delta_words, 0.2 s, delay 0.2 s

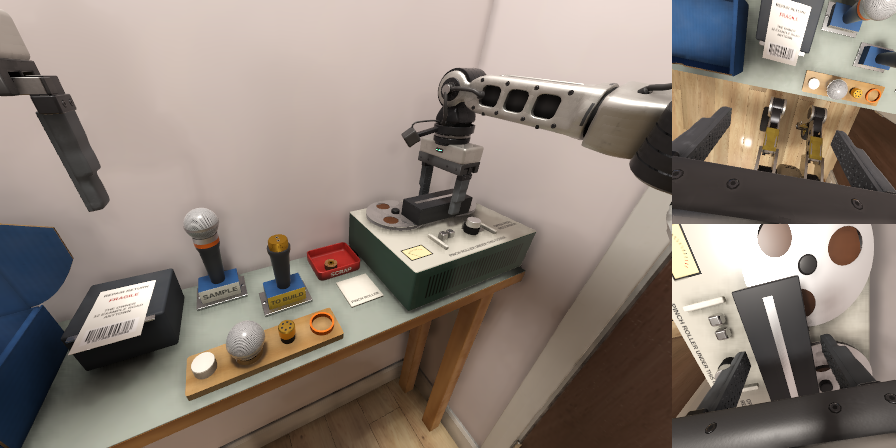R 216 228 499, 0 100 0, -41 0 91, 78. L -255 84 172, 0 100 0, 92 0 39, 110. Base. Camera 1133, 0 50 87, 100 0 0

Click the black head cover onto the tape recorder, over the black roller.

R down 12 tipaway 0 L right 0 B500500500
